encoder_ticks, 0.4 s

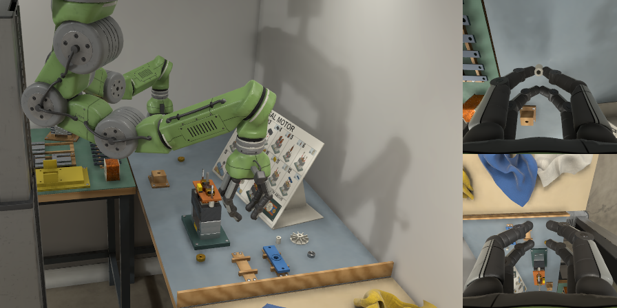R joints 30 -34 94 57 107 163 -104, 390 -374 1075, 0 0 -100, -100 0 0, 20, tips 18 -18 147, 18 18 146, -18 18 147, -18 -18 147. L joints 47 -17 65 46 143 114 -84, 356 497 892, 0 0 -100, 100 2 0, 8, tips 18 10 147, 18 -14 147, -18 -6 146, -18 5 145. Torso joints 823. Base. Camera 18 -1387 1703, 28 86 -42, 96 -28 7
2388,1664,3116,2702,3261,3904,870,20,18,-18,147,18,18,146,-18,18,147,-18,-18,147,2588,1852,2783,2573,3670,3343,1096,8,18,10,147,18,-14,147,-18,-6,146,-18,5,145,823,0,0,2048

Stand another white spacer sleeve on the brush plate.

2389,1665,3116,2702,3261,3904,870,20,18,-18,147,18,18,147,-18,18,147,-18,-18,147,2441,1745,2874,2657,3609,3454,1180,0,18,-3,141,18,5,139,-18,8,139,-18,-8,138,823,0,0,2048
